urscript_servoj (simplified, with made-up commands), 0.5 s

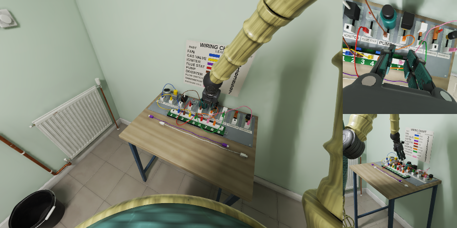R joints 143 4 10 114 -73 -22 101, 760 -210 167, 38 -19 -91, -50 -87 -3, 32. Torso joints 682. Base. Camera 132 2 685, 72 2 -69, 3 -100 0
servoj([2.4931, 0.0735, 0.1672, 1.9928, -1.2741, -0.3893, 1.7645])
rq_move(181)
set_torso([0.682])
set_base([0.000, 0.000, 0.0000])

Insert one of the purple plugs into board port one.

servoj([2.3752, 0.2225, 0.4434, 1.7982, -0.8041, -0.7267, 1.7393])
rq_move(163)
set_base([0.000, 0.000, 0.0003])
